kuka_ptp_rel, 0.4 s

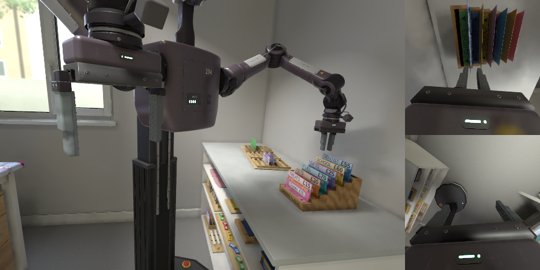R joints 18 135 -9 130 -68 40 127, 318 -382 1135, 0 0 -100, 0 -100 0, 110. L joints -34 128 3 89 -54 32 64, 458 507 996, -1 -1 -100, -75 -66 1, 20. Torso joints 761. Base. Camera 582 -519 1198, -63 76 -19, 76 64 4

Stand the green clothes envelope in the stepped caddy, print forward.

R: PTP_REL {A1 0.22, A2 0.02, A3 -0.05, A4 0.15, A5 -0.05, A6 0.03, A7 0.03}
L: PTP_REL {A1 5.58, A2 -0.60, A3 -7.79, A4 2.33, A5 2.67, A6 0.19, A7 -17.76}
